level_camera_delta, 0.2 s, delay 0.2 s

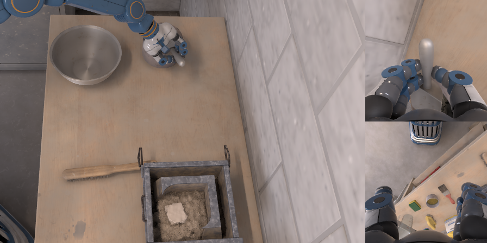R -331 937 233, 0 100 0, 64 0 77, 115, tips 0 -72 116, 15 70 117, -15 70 117. L 108 1129 903, 66 75 -5, -66 55 -51, 11, tips 0 19 115, 15 -15 117, -15 -14 116. Camera 2134, 10 86 50, 99 -12 0

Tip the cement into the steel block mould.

R500500500 L506507486526500510489t500483489i500517489m500513492
